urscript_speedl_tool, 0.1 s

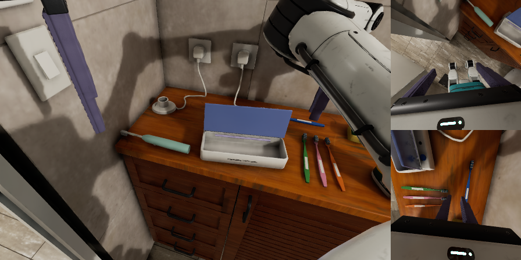R 364 370 497, 0 100 -1, 39 1 92, 29. L -174 142 147, 0 100 0, 89 0 46, 128. Camera 445, 0 66 75, 100 0 0

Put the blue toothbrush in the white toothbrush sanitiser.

speedl(in_tool([0.008, 0.114, 0.051, 0.00, -0.02, -0.11]), a=5) # right
rq_move(197) # right
speedl(in_tool([0.000, -0.001, 0.000, 0.00, 0.00, 0.00]), a=5) # left
rq_move(0) # left
